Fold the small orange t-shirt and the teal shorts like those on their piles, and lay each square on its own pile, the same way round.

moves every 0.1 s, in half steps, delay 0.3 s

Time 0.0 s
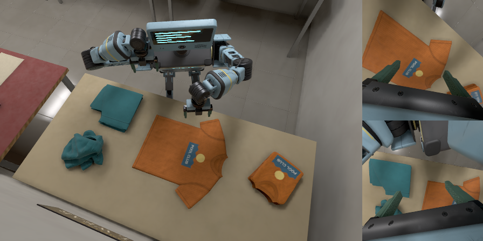C563 R441735441500600500600500505110e374717447 L509756382500600499600500505110e565721431

hold
B502502501
B507506502
B514512504
B520518507
B526523509
B532527511
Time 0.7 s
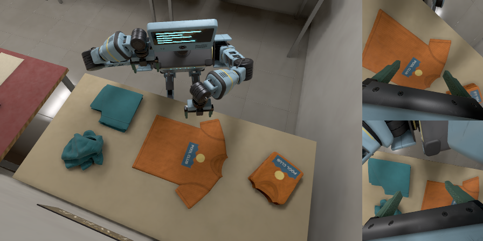C563 R443734439500600500600500505110e376717445 L511755381500600499600500506110e567721430

B536530512
B538533513
B539535513
B540536513
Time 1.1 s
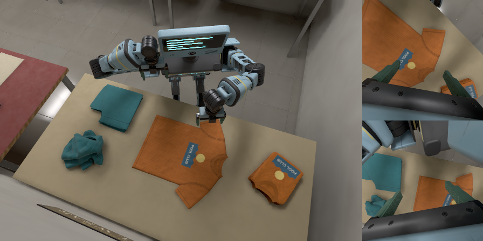C563 R457735426500600500600500508110e388717432 L527756370500600499600500509110e579721421

B540535513
B538533513
B535530512
B531527511
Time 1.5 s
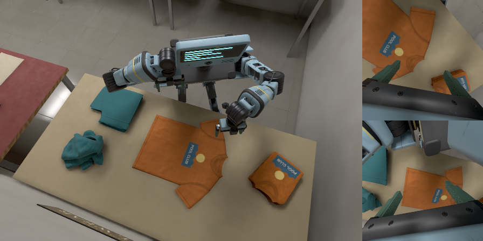C563 R478735408500600500599500512110e408717412 L549756354500600499599500513110e600721409

B526523509
B520518507
B514512505
B507506502
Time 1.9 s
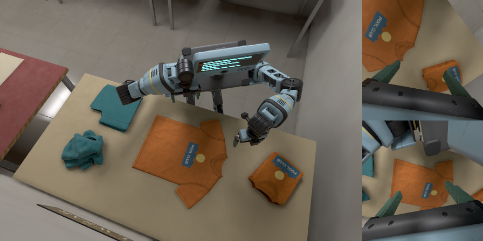C563 R496735393500600500599500516110e427717394 L569756342500600500599500516110e618721398

hold
hold
hold
hold
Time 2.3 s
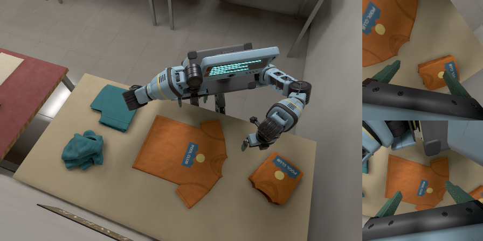C563 R502735388500600500599500517110e435717386 L577756338500600500598500518110e627721394

hold
R502508482500502500497 L494506506500502500497
R501518464500506500492 L488514514500506500492
R503528442500510500500 L482522522500510500500
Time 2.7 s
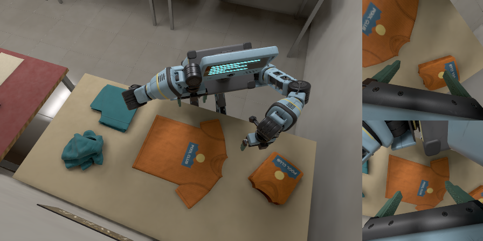C563 R502735389500600500599500517110e434717387 L576756339500600500598500517110e626721394

R505536426500512500494e500524482 L478528526500512500494
R505540420500512500500e502524482 L477530530500512500500
R505540420500512500494e504526480 L477530530500512500494
R505542422500514500500 L477532530502514500500
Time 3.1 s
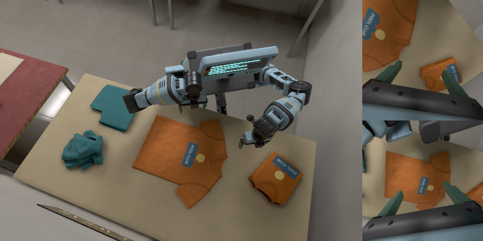C563 R502738381500600500599500513102e435720384 L574759342500600499599500513102e628722394

R507542422498514500494 L476532528502514500494
R507544424498514500500 L474532528500514502500
R505544424498514500493 L475532530500514502493
R505546424500514500500e514520482 L476534528500514500500
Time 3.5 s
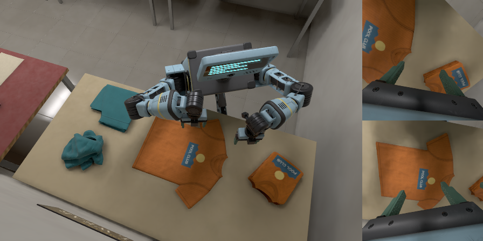C563 R503749362500600501600500502084e436726379 L568766349500600500600500502084e630724393

R507548426500514500493e516516484 L474534528500514500493
R507550426498516500500 L474536528502514500500e494508494
R507552428498516500495 L474536526502516500495e492506494
R509554430500512498500 L474538526500514500500
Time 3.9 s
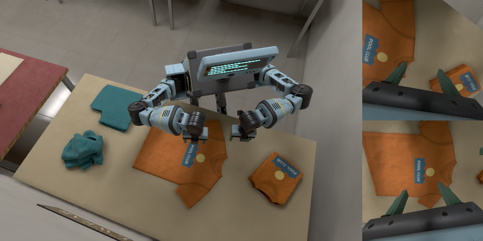C563 R504759345500600501600500491071e439731375 L562774356500600499600500491071e630727392

R509554432500510498495 L472538526500510500495
R511556432498508500500 L474538526500508500500
R515558434498508500494 L474538526500508500494
R519560436498508500500 L474538524500508500500
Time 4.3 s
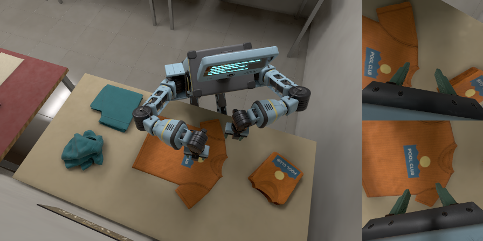C563 R506770329500600501598500481060e443736370 L556782362500600500598500480060e628729391

R519560438500510500495 L474538524500508500495
R521562442500510500500 L474540524500510500500
R525562444498508500495 L474540522500510502495
R525560450498508500500 L476538518500508502500
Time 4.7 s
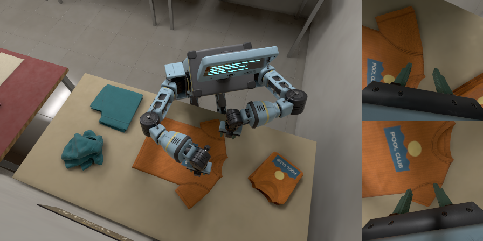C563 R509784314500600501597500474049e451742365 L551790368500600500597500474049e625732388

R521554458500508498500 L480534516500506500500e482508492
R515542470500506498500 L484524514500506500500
R512528480498504500500 L488516508500504500500
R508512490 L494510504
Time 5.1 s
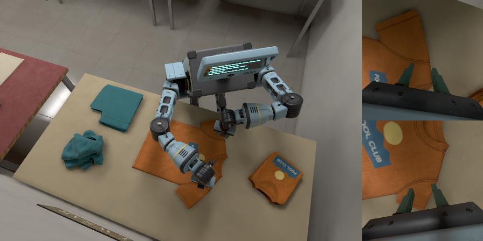C563 R514797303500600501595501468044e462749360 L545799372500600500595500468044e622736386

R504502498498500500497 L500502500500500500497
R500500500500500500497 L500498500500500500497
hold
L500500500
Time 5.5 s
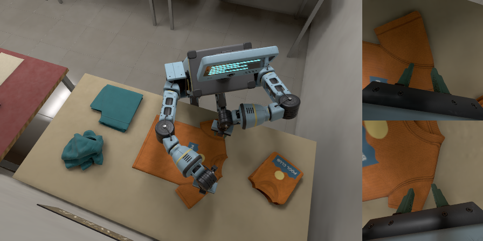C563 R516802299500600500594500465044e468752359 L543802374500600500594500466044e619737385

hold
hold
hold
hold
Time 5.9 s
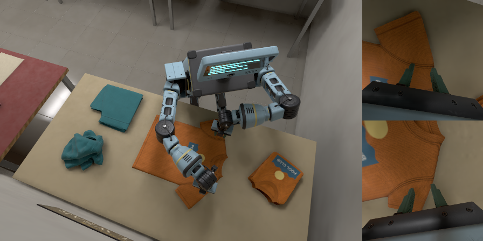C563 R516802299500600500594500465041e468752359 L543802374500600500594500466041e619737385

R498514500 L502514500
R498530502 L502530500
R496538502 L502536498
R496532500498500498500 L502534500
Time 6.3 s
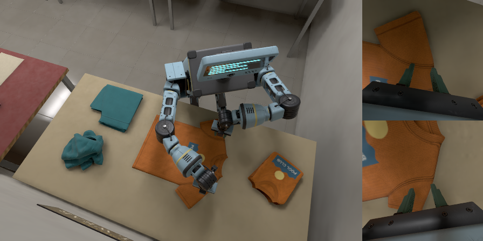C563 R516802299500600500594500465041e468752359 L543802374500600500594500466041e619737385

R500520502 L502520500
L500506500
R500500500
hold
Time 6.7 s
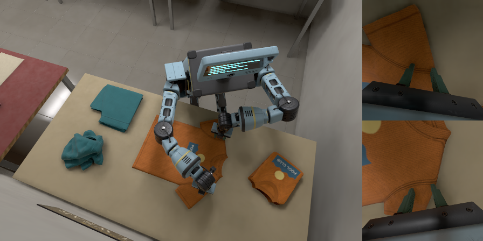C563 R515810299500600500594500465041e466755359 L544810374500600500594500465041e619741384

hold
hold
R500502500 L500502500
R500504500 L500504500
